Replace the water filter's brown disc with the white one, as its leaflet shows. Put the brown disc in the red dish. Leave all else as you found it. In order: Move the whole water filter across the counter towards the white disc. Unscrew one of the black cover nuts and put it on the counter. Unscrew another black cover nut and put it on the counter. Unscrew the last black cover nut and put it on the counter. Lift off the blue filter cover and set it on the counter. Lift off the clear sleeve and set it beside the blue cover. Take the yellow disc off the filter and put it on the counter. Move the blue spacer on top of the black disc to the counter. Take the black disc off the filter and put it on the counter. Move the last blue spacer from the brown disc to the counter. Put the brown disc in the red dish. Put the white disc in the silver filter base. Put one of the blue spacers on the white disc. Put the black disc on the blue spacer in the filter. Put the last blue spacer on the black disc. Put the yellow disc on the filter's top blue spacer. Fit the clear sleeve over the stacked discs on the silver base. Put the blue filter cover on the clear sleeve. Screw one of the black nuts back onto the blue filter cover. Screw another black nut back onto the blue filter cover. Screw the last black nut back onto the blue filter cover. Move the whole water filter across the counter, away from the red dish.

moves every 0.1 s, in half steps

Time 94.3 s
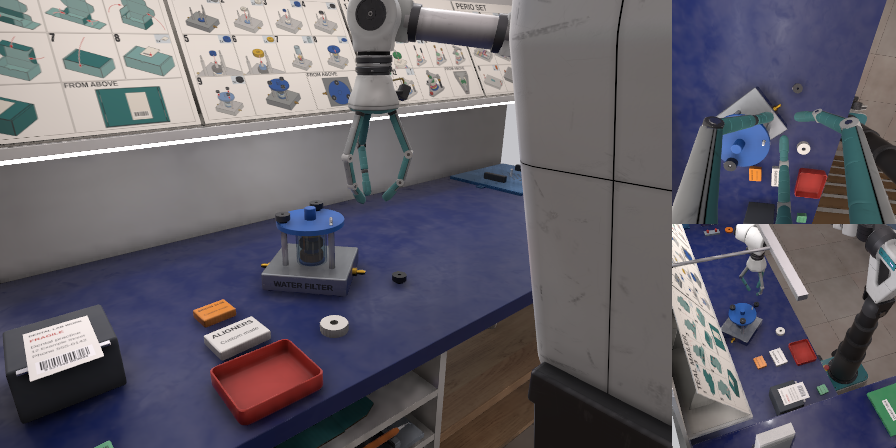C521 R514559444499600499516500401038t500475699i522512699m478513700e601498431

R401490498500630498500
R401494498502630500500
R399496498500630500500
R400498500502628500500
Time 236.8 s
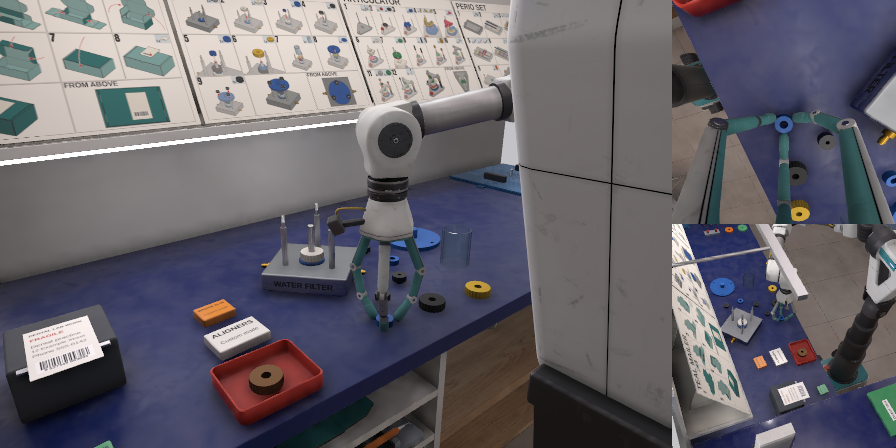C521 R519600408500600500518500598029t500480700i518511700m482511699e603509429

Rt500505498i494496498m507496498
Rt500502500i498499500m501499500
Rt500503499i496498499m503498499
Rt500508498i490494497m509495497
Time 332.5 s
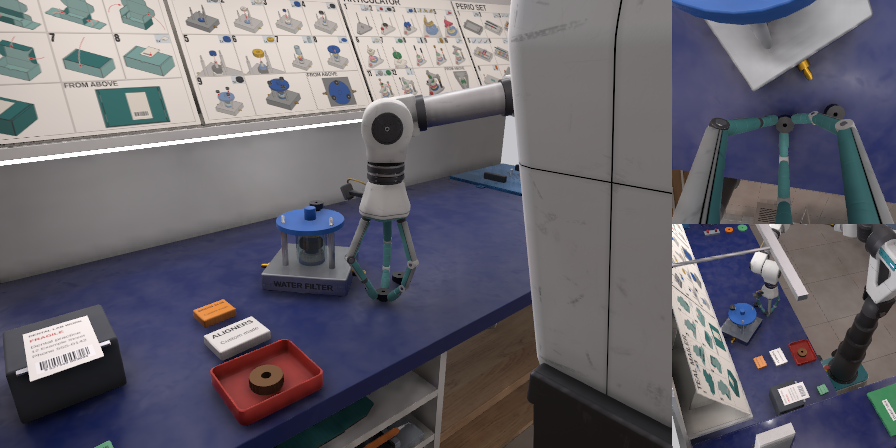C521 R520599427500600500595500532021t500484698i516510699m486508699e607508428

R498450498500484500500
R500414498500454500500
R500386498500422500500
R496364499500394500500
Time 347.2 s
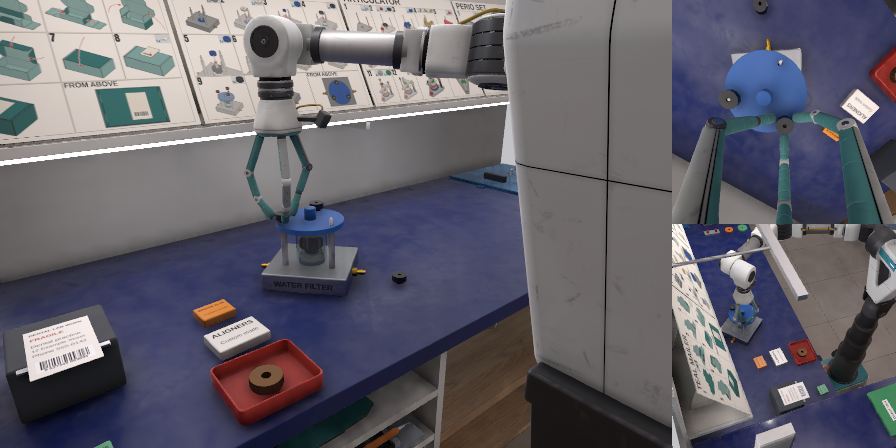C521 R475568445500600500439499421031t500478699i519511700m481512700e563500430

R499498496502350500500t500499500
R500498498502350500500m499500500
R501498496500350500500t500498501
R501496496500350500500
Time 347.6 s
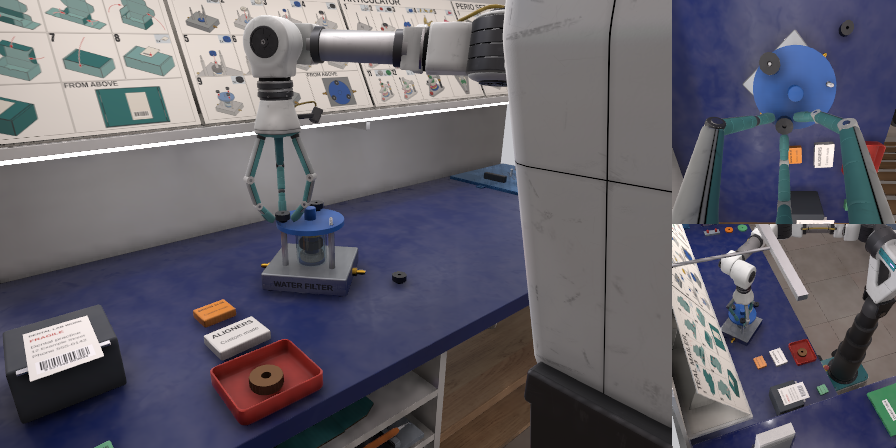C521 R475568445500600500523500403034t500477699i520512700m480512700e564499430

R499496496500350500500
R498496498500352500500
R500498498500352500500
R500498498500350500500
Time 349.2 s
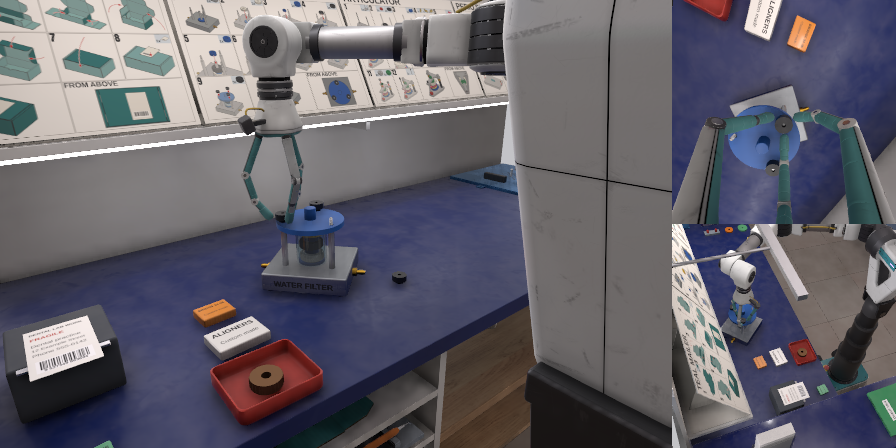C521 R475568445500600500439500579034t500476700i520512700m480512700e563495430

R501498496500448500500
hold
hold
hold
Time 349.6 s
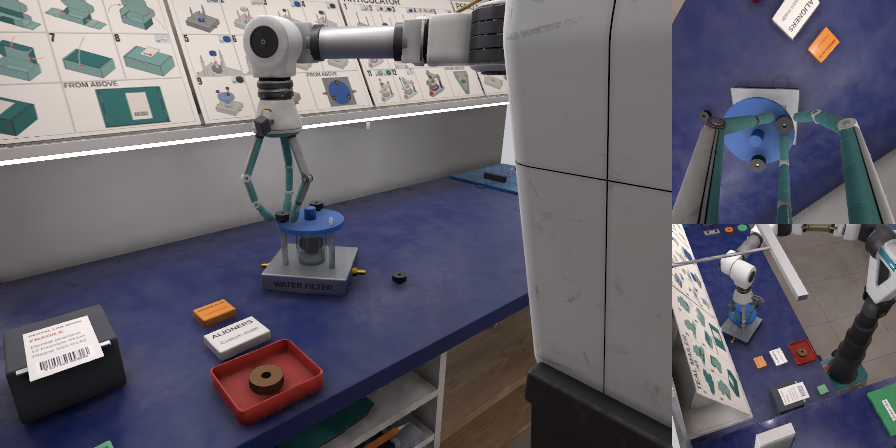C521 R476568445500600500422500563034t500476700i520512700m480512700e564495430

R499498496500504500500t500504500i497498500m502498500
R499498496500506500500t500506500i495497500m504497500
R499498496500510500500t500506500m504497500
R500496498500510500500t500506500i495497500m504497500
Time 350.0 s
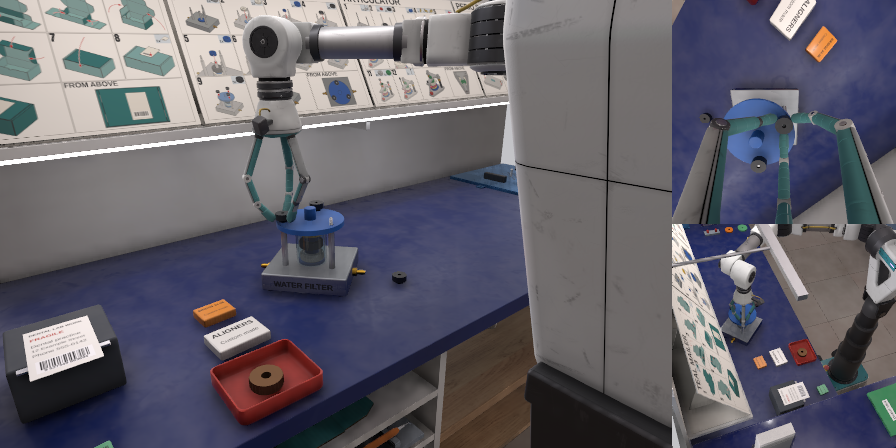C521 R475568445500600500425500566025t500481700i517509700m483509700e563495430

R500496498500512500500t500501500i499500500m504497500
R500498498500520500500t500502499i498499499m501499499
R500498498500560500500t500508497i491495496m507496497
R500498498500602500500t500513496i484492494m512493495
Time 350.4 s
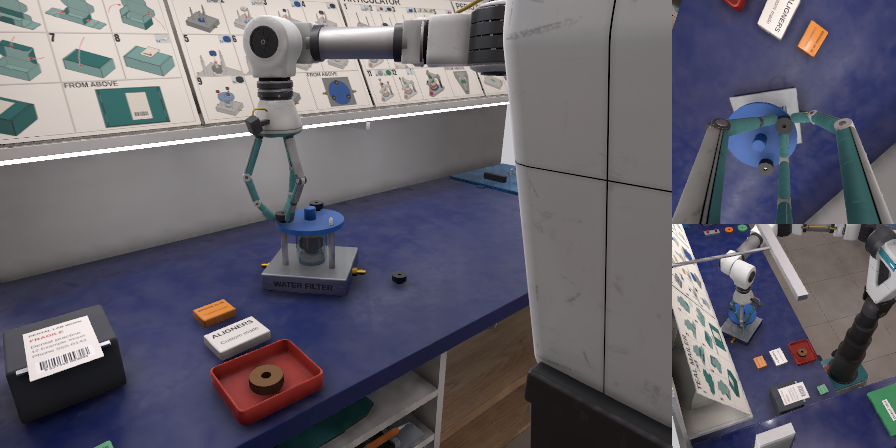C521 R475568445500600499434500575023t500482700i517508700m485509699e564496430

R500496498502636500500i485494495
R500496498502646500500t500511497m511492496
R500496498500650500500t500512496i483494494m513491495
R500496498500650500500t500513496i482493494m514490495
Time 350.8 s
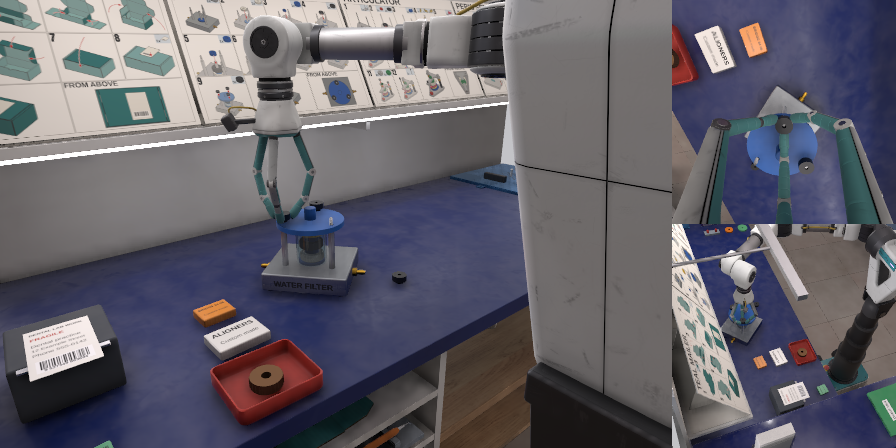C521 R475568445500600500522500598022t500483699i516508699m485509699e564496430

R500496498500650500500t500515495i480492493m516489494
R500496498500650498500
R500496498500650498500
R500496498500650500500m517489493
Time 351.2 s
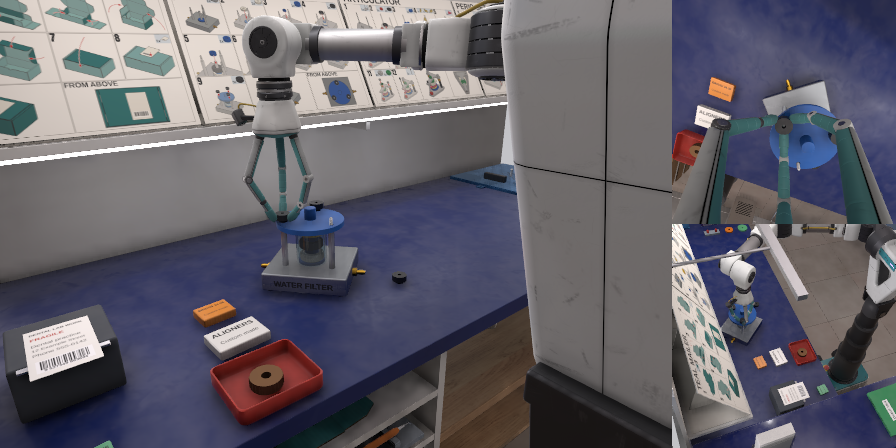C521 R475568445500600500590500544021t500483699i515508699m485509699e563497430

R501496496502650500500
R503496496502650500500
R501496496500650500500
R501496496500650500500
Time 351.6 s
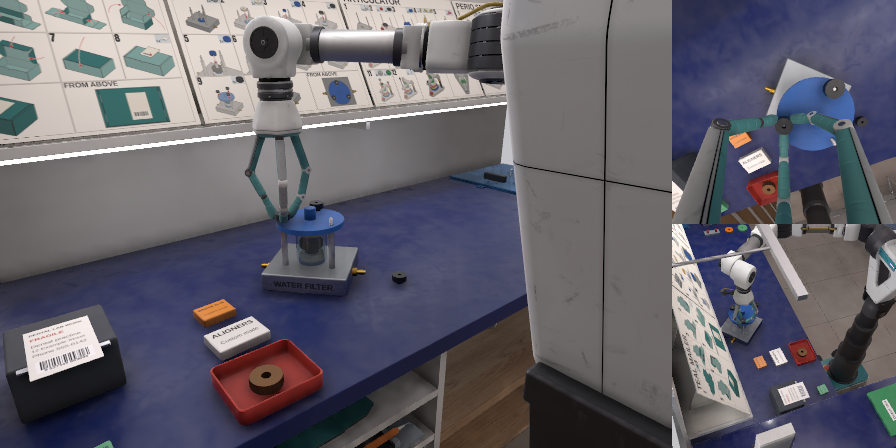C521 R475568445500600500590500457021t500484699i515508699m485509699e564498430

R501496496500650500500
R501496496500650500500
R501496496500650500500
R501496496500650500500
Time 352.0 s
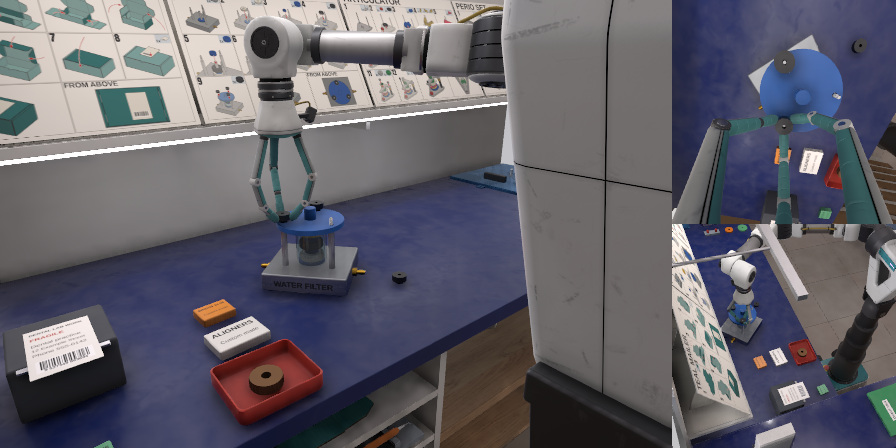C521 R475568445500600500523500403021t500484699i515508699m485509699e564500430

R499496496500648500500e498500500
R499496496500648500500
R498496498500650500500
R498496498500650500500
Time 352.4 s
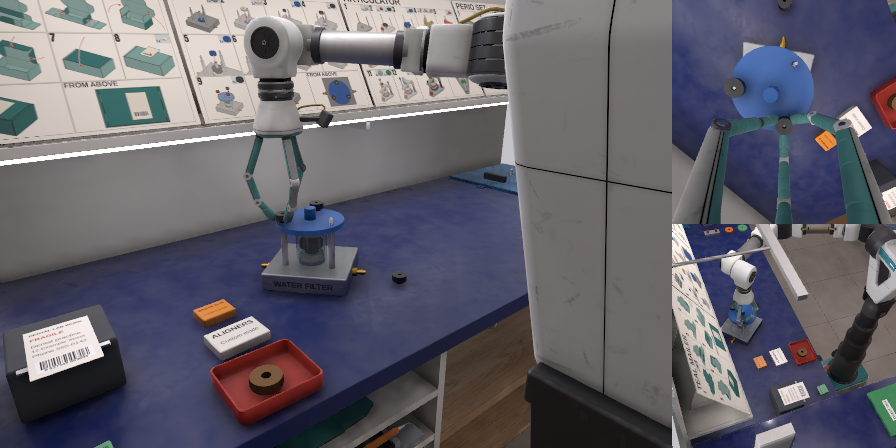C521 R476569445500600500449500414021t500484699i515508699m485509699e564500430

R498496498500650500500
R498496498500642500500
R498496498500600500500
R498496498500554500500
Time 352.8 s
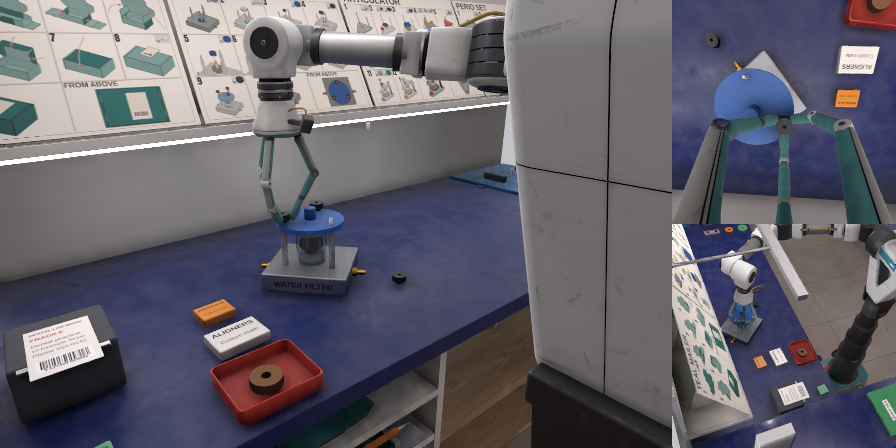C521 R476569445500600500401500483021t500484699i515508699m485509699e563501430

hold
Rt500513496i480493493
hold
R498496498500498500500t500510497i485495495m513491495
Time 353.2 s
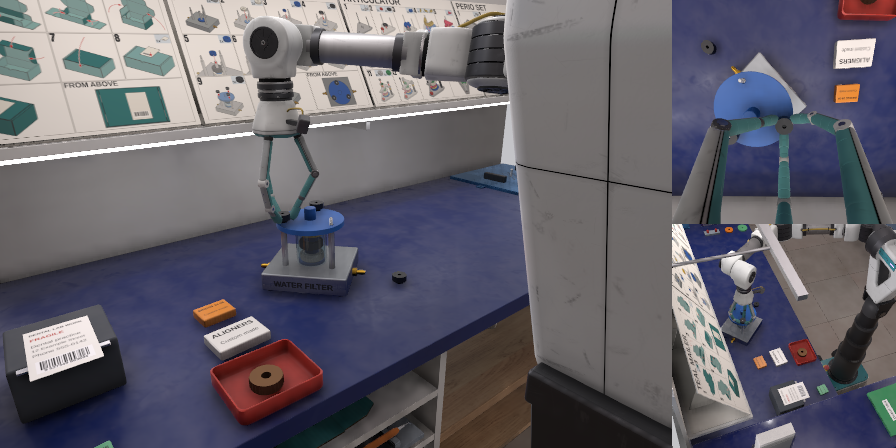C521 R476569445500600500401500487021t500484699i515509699m485509699e563502429

R498496498500496500500t500504499i495498499m505497499
R498496498500490500500t500499500i501500500m500501500
R498496498500478500500t500499500i501500500m499501500
R500496498500458500500t500499500i501501500m498501500
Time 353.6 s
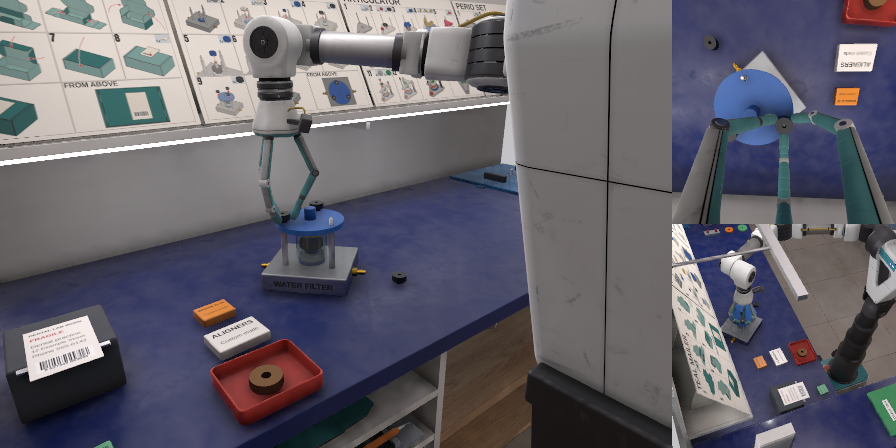C521 R475568445500600500402500479025t500481700i517509700m484510699e563501429

R500498498500422500500t500498500i502501500m498501500
R500498498502386500500t500495500i504502500m496502500
R498498498502362500500m497502500
R499496496500352500500
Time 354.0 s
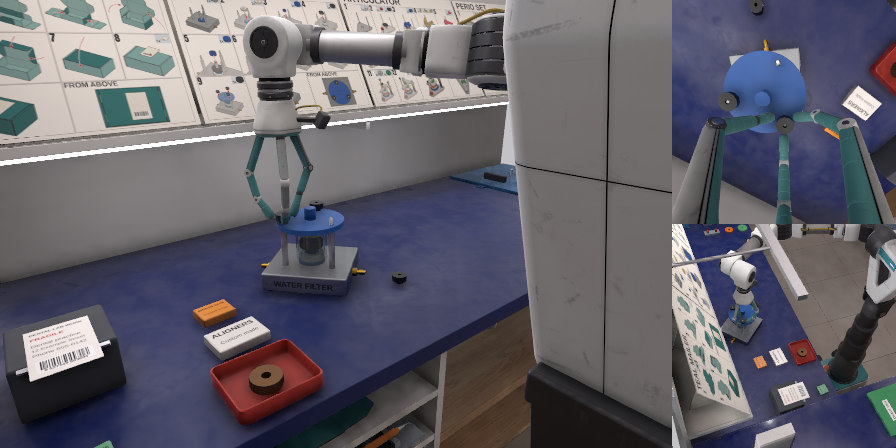C521 R475568445500600500436500424034t500477700i521511700m480512700e563500430

R501498496500350500500
R501498496500350500500i500501500
R500498498500350500500
R501496496500350500500
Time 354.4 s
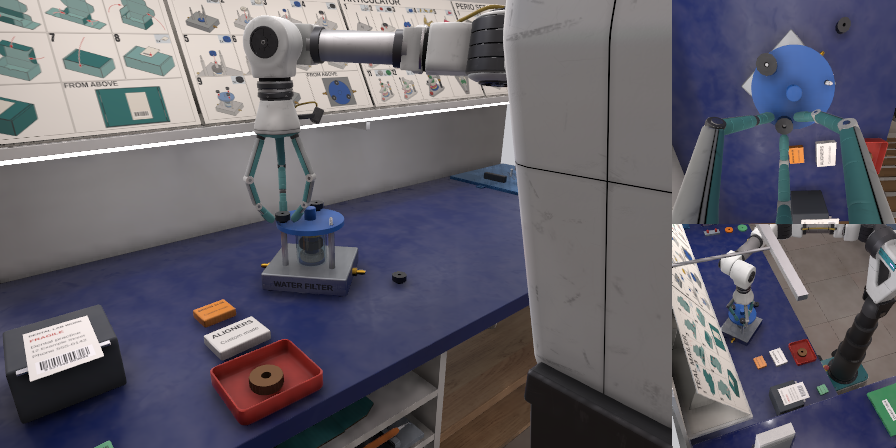C521 R475568445500600500519500402035t500476700i521512700m480512700e563499430

R499498496500350500500
R499498496500350500500
R500498498500352500500
R500496498500352500500
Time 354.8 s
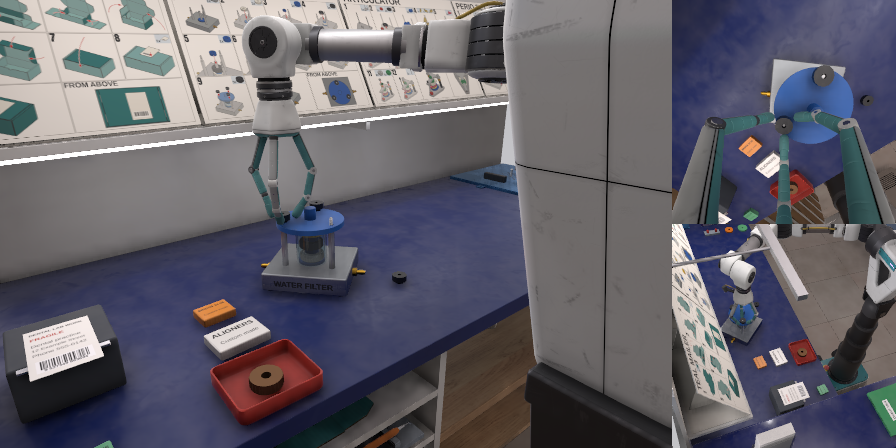C521 R475568445500600500588499453035t500476700i521512700m480512700e563498430

R501498496500350502500
R501498496500350502500
R501498496500350502500
R498496498500350500500
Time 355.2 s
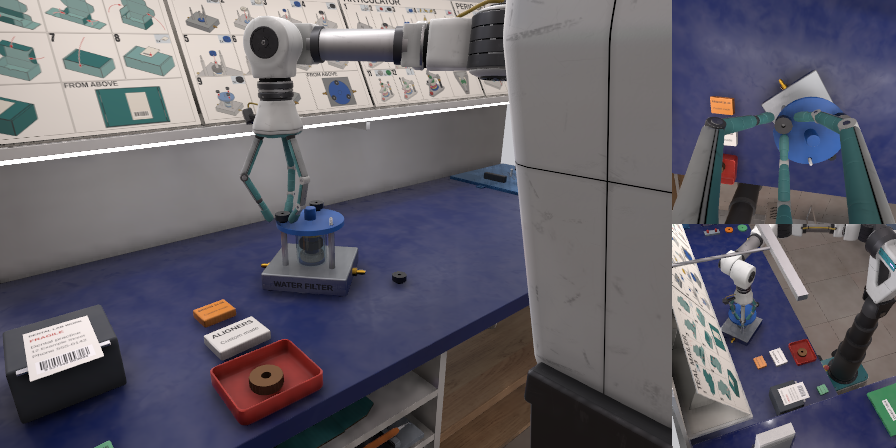C521 R476568445500600500592500540035t500476700i521512700m480512700e564497430

R498496498500350500500
R498496498500350500500
R501498496500352500500
R501498496500352500500
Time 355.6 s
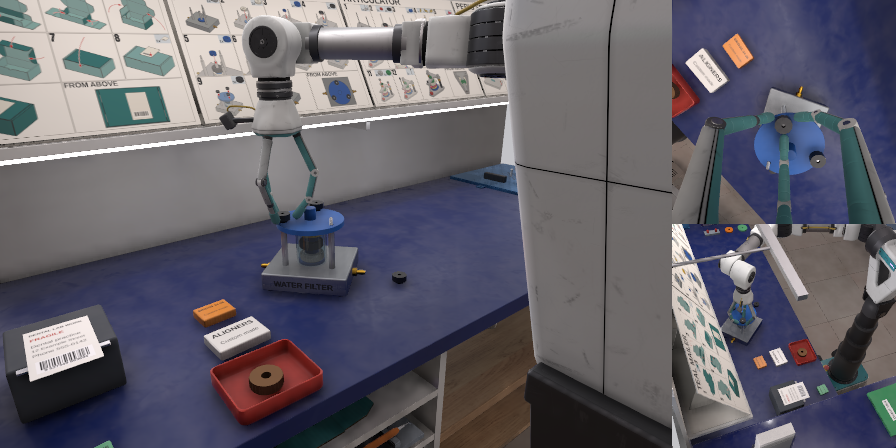C521 R475568445500600500527500596035t500476700i521512700m480512700e563496430

R501498496500350500500
R498498498500350502500
R500498498500350502500
R501498496500358500500
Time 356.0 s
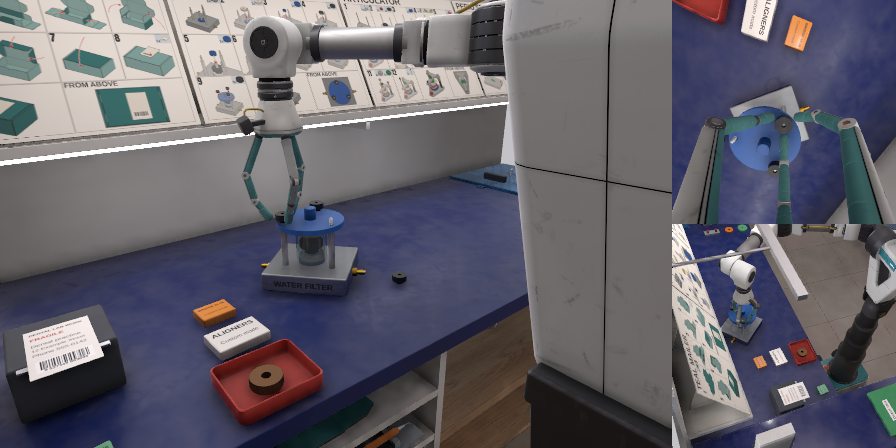C521 R475568445500600500442500581035t500476700i521512700m480512700e564496430

R501496496500400500500
R499496496500448500500
R499498496500484500500
hold
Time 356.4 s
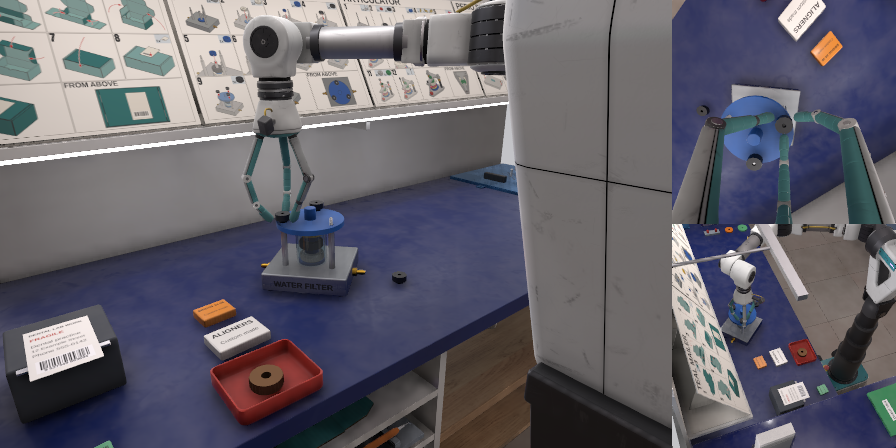C521 R475568445500600500418500557035t500476700i521512700m480512700e564495430

hold
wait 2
R500496498500504500500t500506500i495497500m504497500
R500496498500506500500
R500496498500510500500t500506500i495497500m504497500
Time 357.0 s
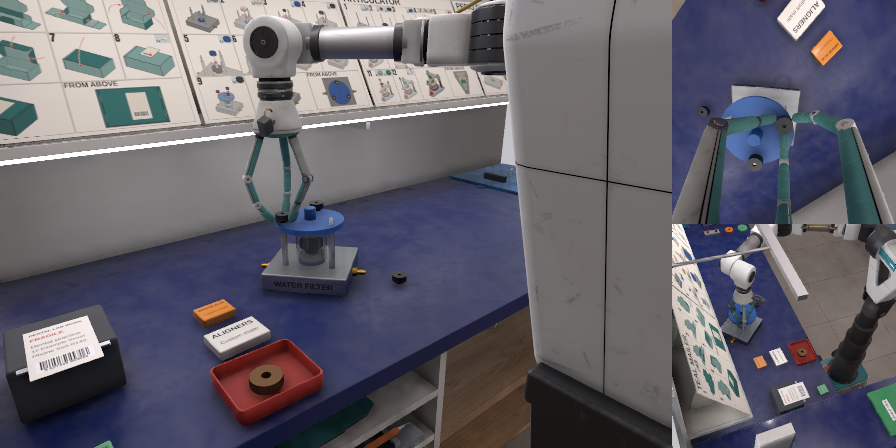C521 R475568445500600500419500559027t500481700i517510700m483510700e564495430

R500498498500510500500t500501500i499499500m505498500
R500498498500512500500i499499499m505498500
R498498498500520500500t500502499i497498498m501499499
R499498496502558500500t500508497i489495496m506496497
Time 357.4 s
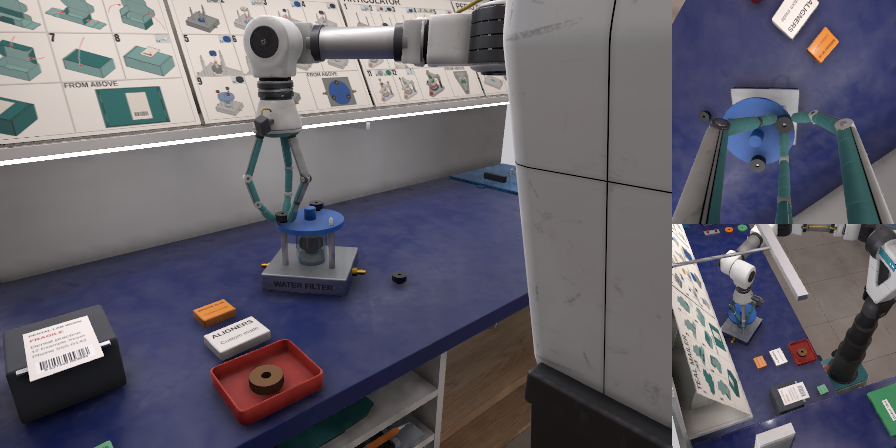C521 R475568445500600499424500565025t500481700i518509700m485509700e564495430

R499498496502598500500t500512496i484492495m511493495
R501498496500630500500i485493496m511492496
R500496498500640500500i486494496m511492496
R500498498500644500500
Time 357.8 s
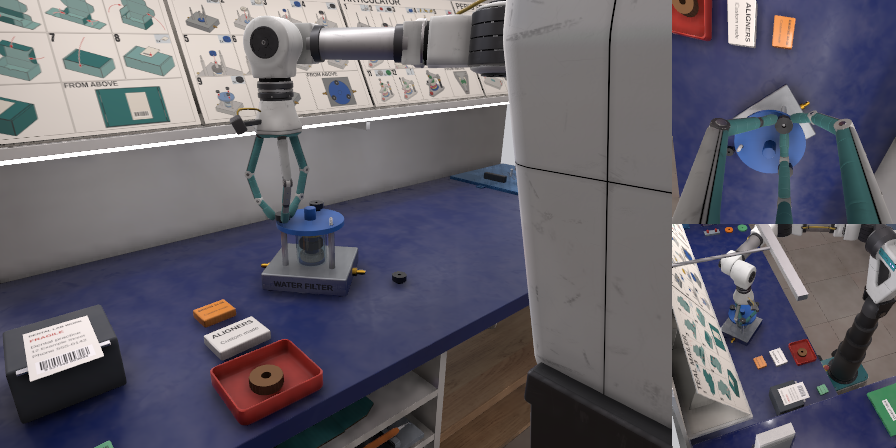C521 R475568445500600500480500598022t500483699i516508700m486509699e564496430

R500498498500644500500t500512497i484493495m513491495
R500498498500644500500t500513496i483492494m514490494
R500496498500644500500t500515495i481491493m516488493
R500496498500644498500
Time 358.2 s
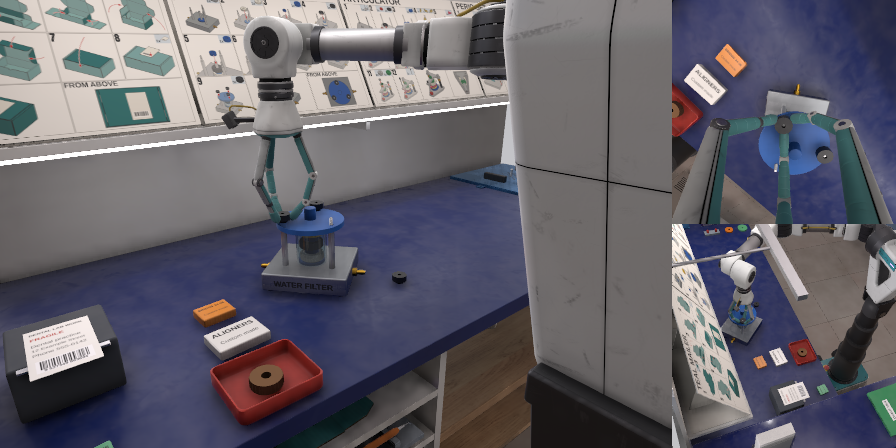C521 R475569445500600500561500580021t500483699i515509699m485508699e564497430

R501496496500644498500i482491493
R501498496500644500500
R501498496500644500500
R500496498500644500500
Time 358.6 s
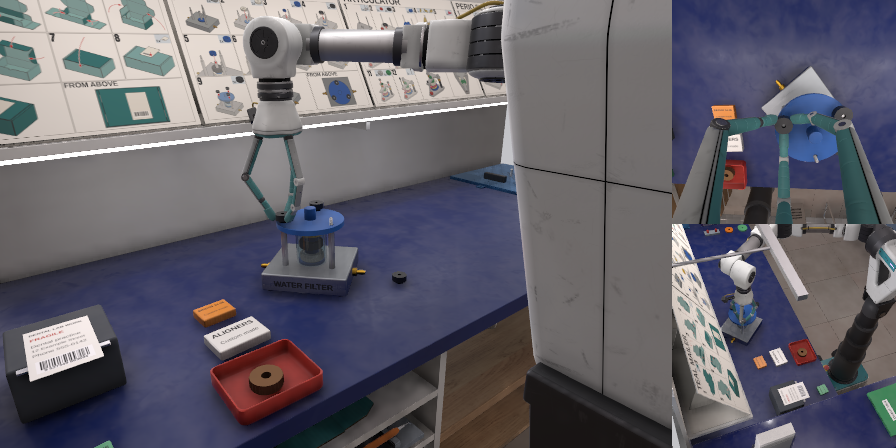C521 R475569445500600500599500517021t500483699i515509699m485508699e564498430

R500496498500642500500
R498496498500642498500
R501496496502644498500
R499496496500644498500t500512496i485490494m515489494
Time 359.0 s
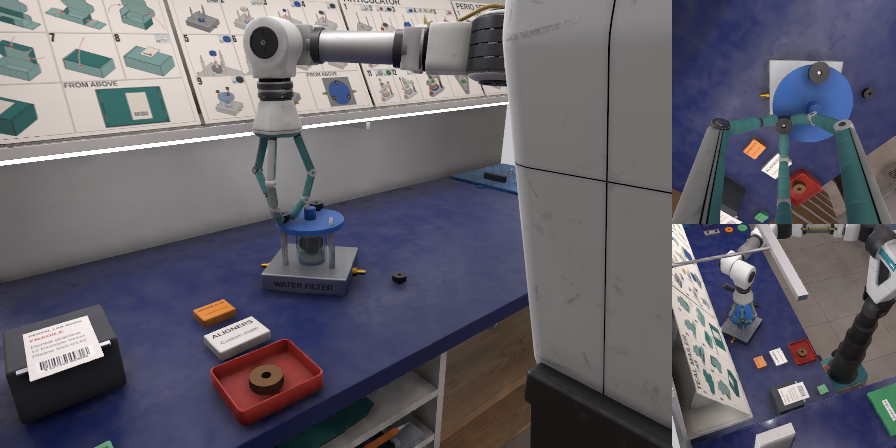C521 R475569445500600500570500429021t500483699i515509699m485508699e563499430

R501496496500644500500t500514496i483489494m517488493
R500496498500644500500e500500500
R500496498502644500500
R500496498502644500500t500512496i484491494m515489494
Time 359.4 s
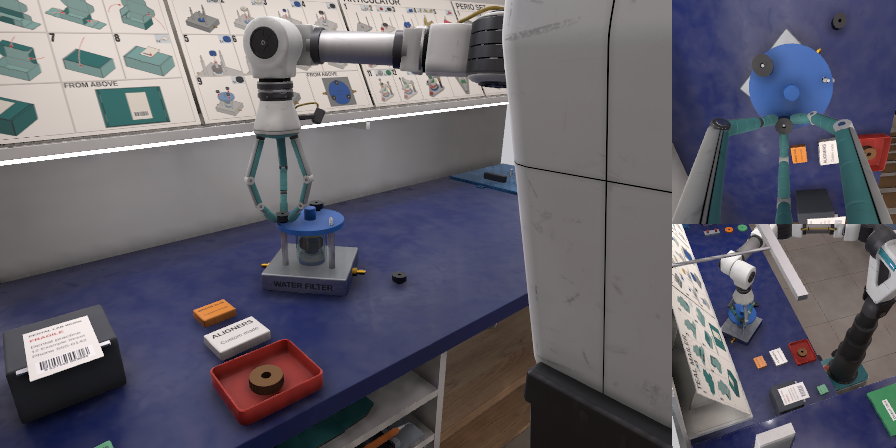C521 R475569445500600500492500400021t500484699i515509700m485509699e563499430

R500498498500644500500t500513496i482490493m517488493
R500498498500644500500m517487493
R500498498500644500500
R498496498500644500500
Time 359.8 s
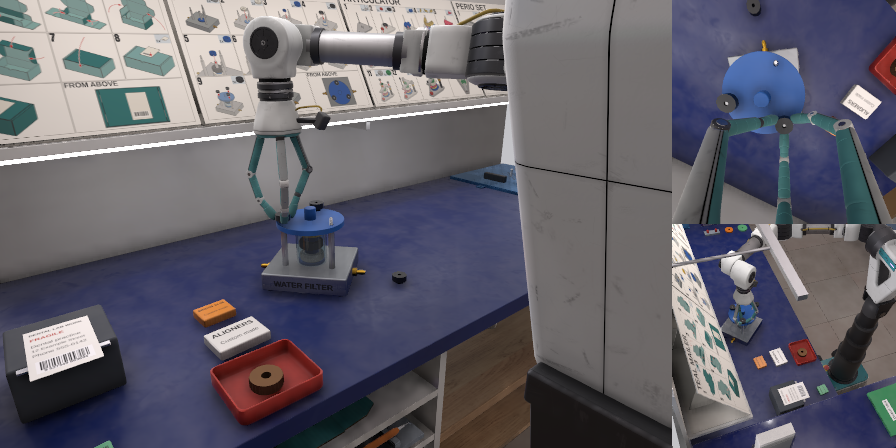C521 R475569445500600500419500441021t500484699i516509700m485509699e563501430

R500496498500636500500
R500496498500596500500
R500498498500550500500
hold
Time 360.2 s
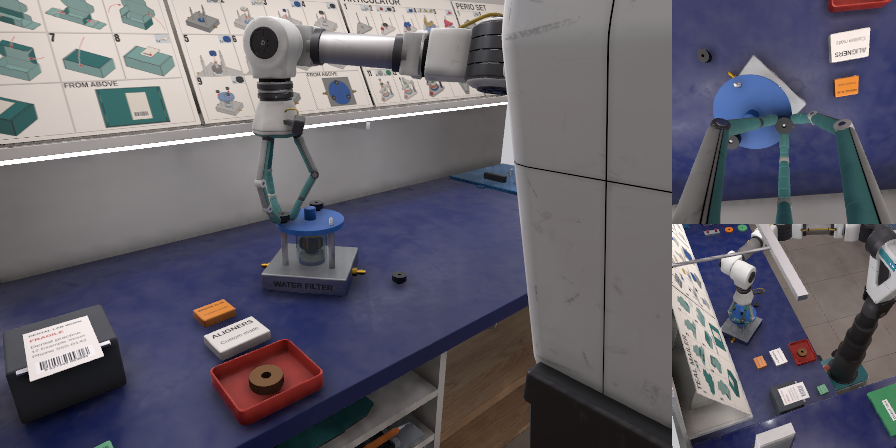C521 R475569445500600500400500499021t500483699i516509700m486509699e563502429

hold
Rt500512496i483492494m514488494
Rt500510497i486493495m511490495
R500496498500498498500t500503499i495498499m504497499
R500496498500492498500t500499500i501500500m500501500
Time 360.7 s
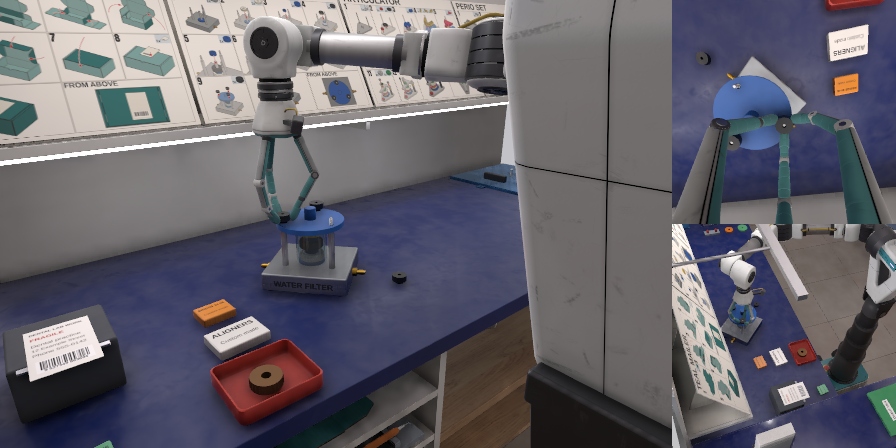C521 R475569445500600500400500500023t500483699i516510700m485509699e563502429

R500496498500478500500i501500500m499501500
R501498496502460500500t500498500i501500500m498500500
R501498496502424500500t500498500i501501500m498501500
R499498496502390500500t500495500i504502499m496502500
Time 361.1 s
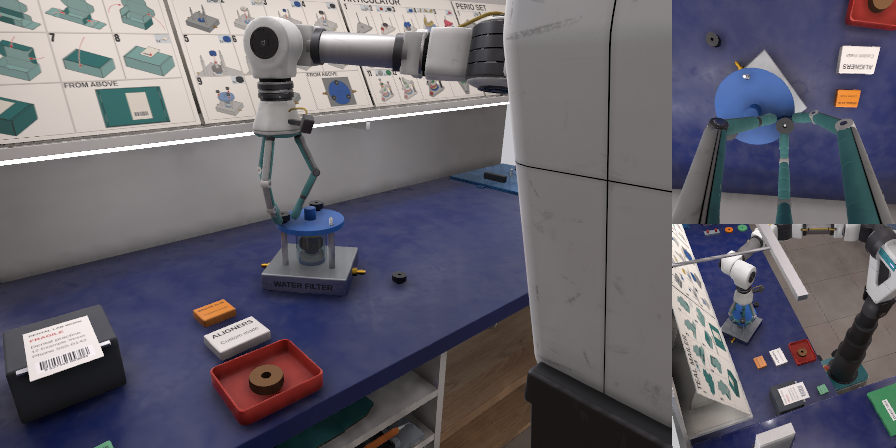C521 R476569445500600500404500471028t500480699i518511700m483510699e564502430

R499498496500366500500t500496500i503502499
R499496496500358500500m497501500
R499496496500356500500
R499498496500354500500
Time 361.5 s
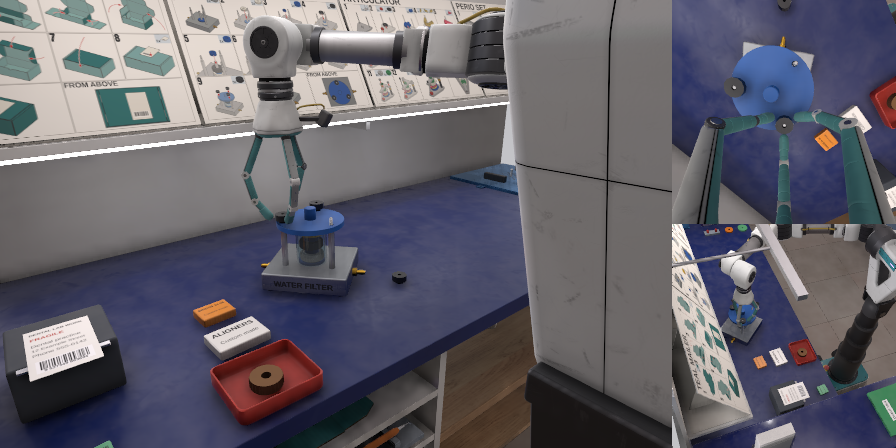C521 R475568445500600500458500409035t500477699i521512699m480512699e564500430

R500498498500354500500
R500498498500356500500
R500496498500356500500
R501498496500356500500
